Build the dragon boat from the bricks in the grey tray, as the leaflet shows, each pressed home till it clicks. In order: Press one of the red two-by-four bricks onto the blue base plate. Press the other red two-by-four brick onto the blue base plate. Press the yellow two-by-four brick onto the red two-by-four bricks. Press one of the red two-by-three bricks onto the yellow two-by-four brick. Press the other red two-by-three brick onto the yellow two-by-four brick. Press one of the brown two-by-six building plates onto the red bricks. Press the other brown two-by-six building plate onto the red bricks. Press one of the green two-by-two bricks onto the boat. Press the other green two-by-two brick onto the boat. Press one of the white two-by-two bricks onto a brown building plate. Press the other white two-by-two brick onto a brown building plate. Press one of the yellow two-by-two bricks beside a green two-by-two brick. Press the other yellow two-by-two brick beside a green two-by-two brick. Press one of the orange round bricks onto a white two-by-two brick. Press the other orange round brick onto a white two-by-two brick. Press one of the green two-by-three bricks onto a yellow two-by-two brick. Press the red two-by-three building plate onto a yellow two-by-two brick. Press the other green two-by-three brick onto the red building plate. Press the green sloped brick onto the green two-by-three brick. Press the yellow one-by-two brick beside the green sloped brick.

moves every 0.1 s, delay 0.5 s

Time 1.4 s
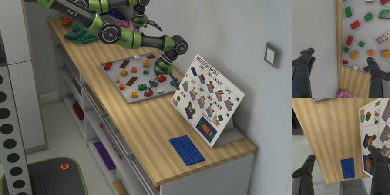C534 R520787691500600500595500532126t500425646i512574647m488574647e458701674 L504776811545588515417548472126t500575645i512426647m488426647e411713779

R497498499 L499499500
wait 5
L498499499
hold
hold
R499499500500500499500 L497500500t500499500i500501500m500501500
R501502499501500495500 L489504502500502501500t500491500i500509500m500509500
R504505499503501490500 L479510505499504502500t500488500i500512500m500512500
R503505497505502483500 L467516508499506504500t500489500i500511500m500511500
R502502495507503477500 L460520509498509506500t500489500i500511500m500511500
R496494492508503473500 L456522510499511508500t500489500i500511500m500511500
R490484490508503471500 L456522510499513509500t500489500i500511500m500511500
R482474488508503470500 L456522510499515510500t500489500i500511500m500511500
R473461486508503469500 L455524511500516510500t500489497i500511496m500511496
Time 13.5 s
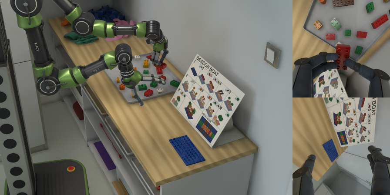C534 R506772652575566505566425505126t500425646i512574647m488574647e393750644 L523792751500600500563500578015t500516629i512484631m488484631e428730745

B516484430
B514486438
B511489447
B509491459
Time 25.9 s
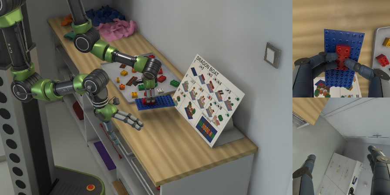C534 R482760570568566469560425473126t500425646i512574647m488574647e380737618 L500815708500600499470501595015t500516629i512484631m488484631e427735720

L499514500
L499510500
L499508500
L499505500
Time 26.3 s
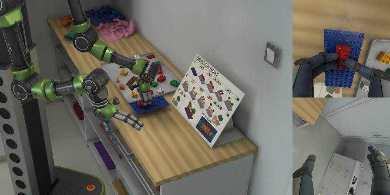C534 R482760570568566469560425473126t500425646i512574647m488574647e380737618 L497825714500600500458500591015t500516629i512484631m488484631e427735720

L499503500
hold
hold
hold
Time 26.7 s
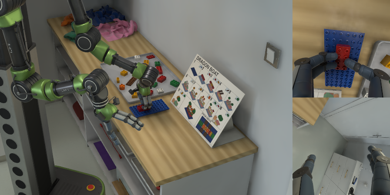C534 R482760570568566469560425473126t500425646i512574647m488574647e380737618 L497830714500600500458500591015t500516629i512484631m488484631e430735719

Lt500494496i500504498m500504498
Lt500500501i500501500m500501500
Lt500502500i500498500m500498500
Lt500503500i500497500m500497500
Lt500505500i500495500m500495500
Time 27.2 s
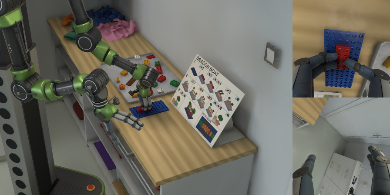C534 R482760570568566469560425473126t500425646i512574647m488574647e380737618 L497831714500600500458500591015t500516629i512484631m488484631e431735719

Lt500506501i500495500m500495500
Lt500506501i500497500m500497500
hold
L500498501t500501500
L500496501
L500494500
L499491500
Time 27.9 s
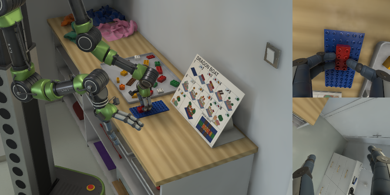C534 R482760570568566469560425473126t500425646i512574647m488574647e380737618 L496832714500600500458500591026t500522629i512479631m488479631e431735719

L499486501
L499479502500499500500
L500475507500495500500
L502474513500489499500
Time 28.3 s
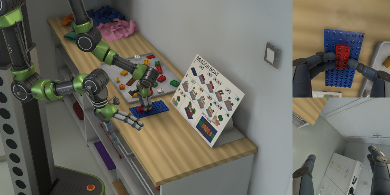C534 R482760570568566469560425473126t500425646i512574647m488574647e380737618 L497831714500600500458500591027t500523629i512479631m488479631e431735719

L504476522500479498500
L506479530499469496500
L507482537498461492500
L507486540497455488500
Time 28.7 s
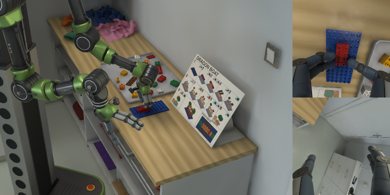C534 R482760570568566469560425473126t500425646i512574647m488574647e380737618 L497825714500600500457500590027t500523629i512479631m488479631e428735720

L506488541496453486500
L506490540496451486500
L505490539495451487500
L506490538493450489500
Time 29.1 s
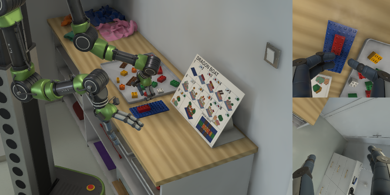C534 R482760570568566469560425473126t500425646i512574647m488574647e380737618 L499818723505600499433504574027t500523629i512479631m488479631e427736723

L506490537492450491500
L507491536491449493500
L507491536490449495500
L507491536489450498500
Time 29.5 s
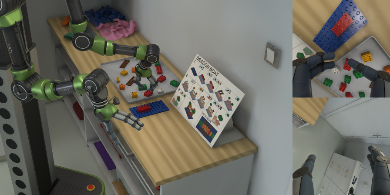C534 R482759570568566469560425473126t500425646i512574647m488574647e380737618 L501815736520598501406519529027t500523629i512479631m488479631e423736726

L507491535489450501500
L508490535488450504500
L508491534488450506500
L508491534488450508500
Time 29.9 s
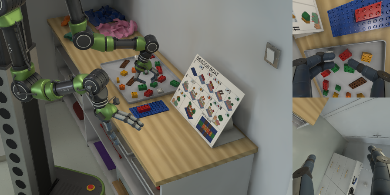C534 R482760570568566469560425473126t500425646i512574647m488574647e380737618 L504812747527596506408527473027t500523629i512479631m488479631e423736729

L507491534489451510500
L507490534490451511500
L507490534492450510500
L507490534494449507500
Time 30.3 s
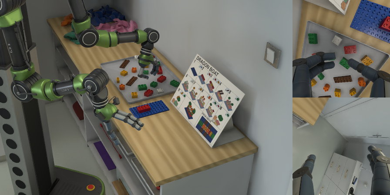C534 R482760570568566469560425473126t500425646i512574647m488574647e380737618 L506809759521598507437519425027t500523629i512479631m488479631e429735734

L507490535496449504500
L507490536497449502500
L507490536498448500500
L507490537499448500500
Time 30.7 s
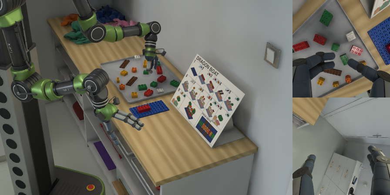C534 R482760570568566469561425473126t500425646i512574647m488574647e380737618 L509807768508600503478505403027t500523629i512479631m488479631e434733740

L508489539500448500500
L508489540500448500500
L509488543500448499500
L509488545500449499500
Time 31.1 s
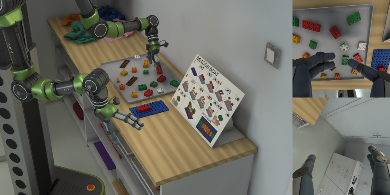C534 R482760570568566469561425473126t500425646i512574647m488574647e380737618 L511804781501600500541500409027t500523629i512479631m488479631e436731746

L510487547500451499500
L510487546500456500500
L508488541500463500500
L506491533500473500500
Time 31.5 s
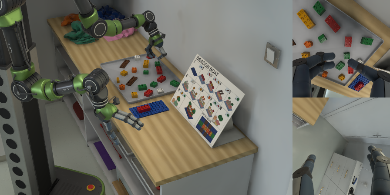C534 R482760570568566469561425473126t500425646i512574647m488574647e380737618 L514801794500600500585500447027t500523629i512479631m488479631e435731747

L504493522501482500500
L502496512
hold
hold
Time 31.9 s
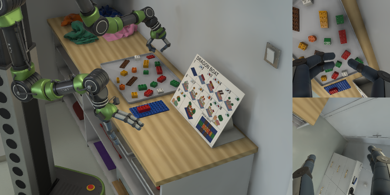C534 R482760570568566469561425473126t500425646i512574647m488574647e380737618 L517798807500600499600500490027t500523629i512479631m488479631e436730750

hold
hold
hold
hold
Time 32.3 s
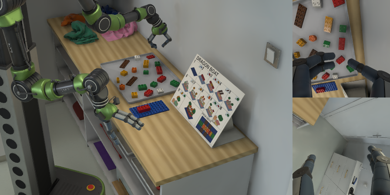C534 R482760570568566469561425473126t500425646i512574647m488574647e380737618 L519796815500600500599500511027t500523629i512479631m488479631e439728754

L498498498
L498498497
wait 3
L499499500
hold
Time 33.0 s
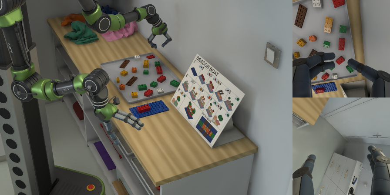C534 R482760570568566469561425473126t500425646i512574647m488574647e380737618 L519796815500600500599500511027t500523629i512479631m488479631e439728754

R499502499 L499501500
R499507499e501508500 L499506499e500507500
R499516499e501516500 L499515499e500516500
R498525500e500524500 L499524499e501524500
R499532500e499528501 L499532500e501527501
R499533500e499529501 L499532500e501528501
R499531499e500529500 L499530500e501528501
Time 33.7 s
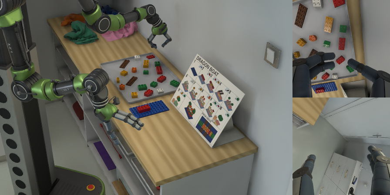C534 R482760570568566469560425473126t500425646i512574647m488574647e380737618 L519796815500600500599500511027t500523629i512479631m488479631e439728754

R498528499e500528500 L499527499e500528500
R498527499e501528500 L499526499e500528500
R498527499e501528500 L498527499e500528500
R499527499e501528500 L498526499e500528500
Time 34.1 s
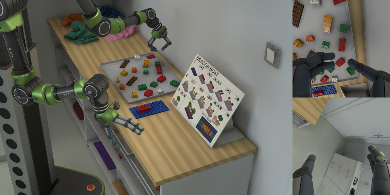C534 R482768570568566469560425473126t500425646i512574647m488574647e380745618 L519804815500600500599500511027t500523629i512479631m488479631e439736754

R499522500e502528499 L499521500e500528500
R499514500e503521499 L499513500e500521500
hold
hold
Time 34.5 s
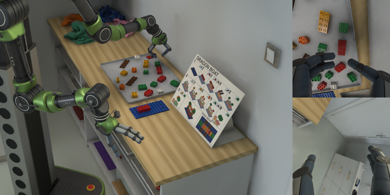C534 R482776570568566469560425473126t500425646i512574647m488574647e380752618 L519813815500600500599500511027t500523629i512479631m488479631e439743754

hold
hold
L499505499
L500511498
